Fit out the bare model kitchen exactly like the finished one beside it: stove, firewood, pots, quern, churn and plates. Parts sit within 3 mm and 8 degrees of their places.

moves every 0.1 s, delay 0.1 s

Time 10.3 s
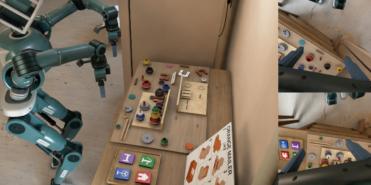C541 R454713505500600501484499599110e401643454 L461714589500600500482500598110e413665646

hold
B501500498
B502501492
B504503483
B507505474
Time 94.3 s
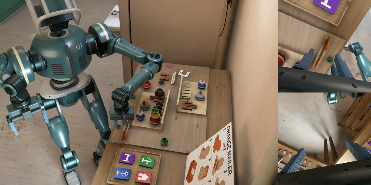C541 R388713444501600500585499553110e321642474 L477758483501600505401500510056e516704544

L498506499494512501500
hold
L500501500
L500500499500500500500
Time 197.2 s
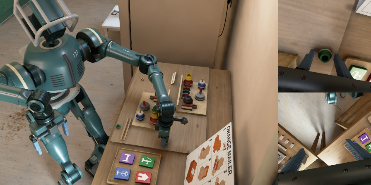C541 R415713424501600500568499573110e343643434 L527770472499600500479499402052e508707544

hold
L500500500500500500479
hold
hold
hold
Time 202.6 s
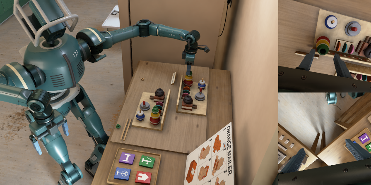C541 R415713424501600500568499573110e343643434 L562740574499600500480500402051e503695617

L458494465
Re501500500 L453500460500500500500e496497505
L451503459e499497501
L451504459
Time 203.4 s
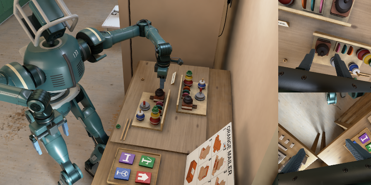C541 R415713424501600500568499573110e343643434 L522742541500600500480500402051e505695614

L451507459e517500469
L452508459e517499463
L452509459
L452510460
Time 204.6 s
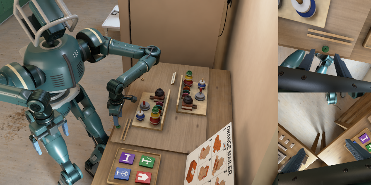C541 R415713424501600500568499573110e343644434 L470763498500600501479501402051e513705559

hold
hold
hold
hold
L501505500500500500477
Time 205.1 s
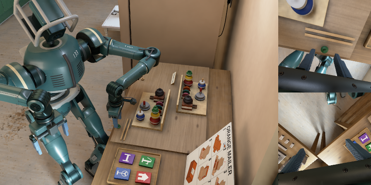C541 R415713424501600500568499573110e343644434 L469764498500600500479500402051e513706559

L501510500
L500512501
L500510500
L500506500
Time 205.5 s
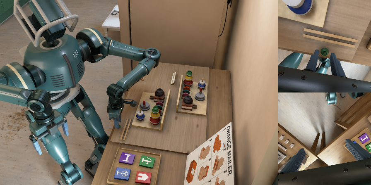C541 R415713424501600500568499573110e343644434 L470769498500600500479500402028e512708559

hold
hold
hold
L500500500500500500472
hold
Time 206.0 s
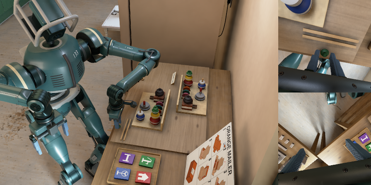C541 R415713424501600500568499573110e343644434 L469769498500600500479500402020e512708559

hold
hold
hold
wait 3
L501490500
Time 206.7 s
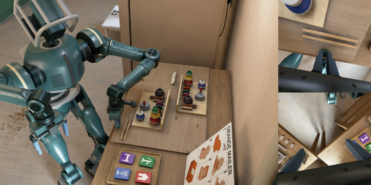C541 R415713424501600500568499573110e343644434 L469769498500600500479500402011e512708559

L503480502
L513473511
L526471522
L535473530500500500500
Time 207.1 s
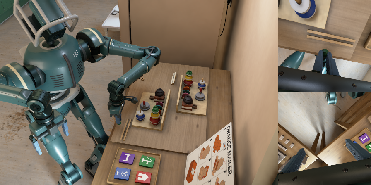C541 R415713424501600500568499573110e343644434 L475758503500600500479500402011e514703567

L541477534
L543482536e497485554
L544484537
L543486537
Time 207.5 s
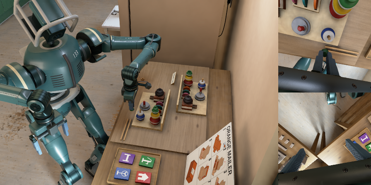C541 R415713424501600500568499573110e343644435 L494750518499600500479499402011e514697591

L545487537
L545488538501500499500
L545489538
L545490538
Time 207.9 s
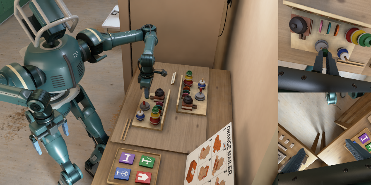C541 R415713424501600500568499573110e343644435 L514744535500600500479500402011e508695609

L545490537e486495524
L545490538e488494519
L545491537
L546492537
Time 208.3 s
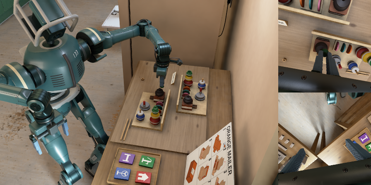C541 R415713424501600500568499573110e343643434 L534740551500600500479500402011e502694618

L545492537
L546493538
L545494538
L543496536501500500500
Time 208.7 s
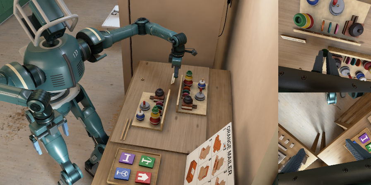C541 R415713424501600500568499573110e343643434 L552737565499600500479499402011e502693619

L539499532
L530504523
L518507514
L508505506
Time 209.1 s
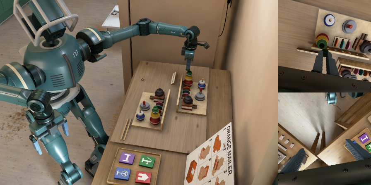C541 R415713424501600500568499573110e343643434 L567737578499600500479500402011e504694616

hold
hold
hold
hold
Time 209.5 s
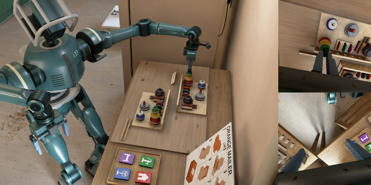C541 R415713424501600500568499573110e343643434 L568738579500600500479500402011e504694616

L500504499
L500508499499499501500
L500509499
L500507500
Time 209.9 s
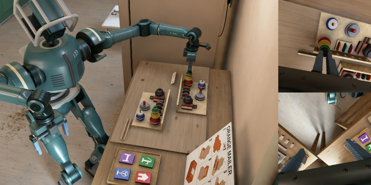C541 R415713424501600500568499573110e343643434 L568741578499600500480499402011e504694616

L500504500
hold
hold
L500501500500500500517
hold
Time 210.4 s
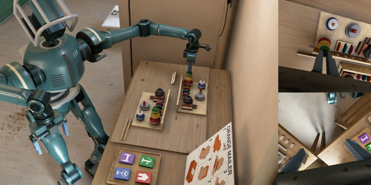C541 R415713424501600500568499573110e343643434 L568742578499600500480499402011e504694616

hold
hold
hold
hold
L500490500500500500540
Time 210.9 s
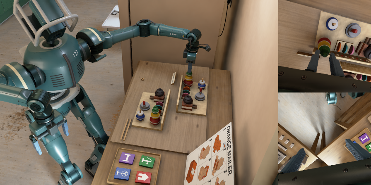C541 R415713424501600500568499573110e343643434 L568742578499600500480499402028e504695616

L497480500500500500540
L484474499500500500540
L469473499500500500540
L456476499500500500533
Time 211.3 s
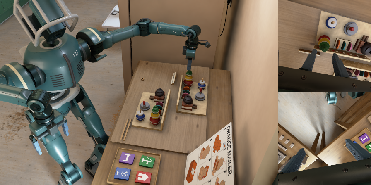C541 R415713424501600500568499573110e343643434 L563733578499600500480499402052e501693620

L449480498
L448483498500500500500
L452485498
L463489498
